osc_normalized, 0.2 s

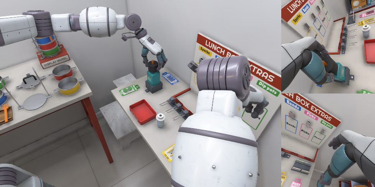R 713 -130 1101, 0 0 -100, 100 0 0, 119, tips 21 -14 152, 30 130 154, 6 130 155. L 698 417 950, -2 0 -100, -66 75 1, 49, tips 21 -23 153, 31 -93 155, 6 -92 154. Base. Camera 349 -366 1576, 23 68 -70, 92 -38 -7

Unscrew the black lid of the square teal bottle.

[0.000, 0.000, 0.000, 0.000, 0.000, 0.000, -1.00, 0.000, 0.000, 0.000, 0.000, 0.000, 0.000, 0.000, 0.000, 0.000, 0.000, -0.002, 0.002, 0.007, 0.008, 0.383, 0.42, 0.000, 0.000, 0.000, -0.002, 0.007, 0.000, 0.000, 0.007, 0.003, 0.000, 0.000, 0.000]
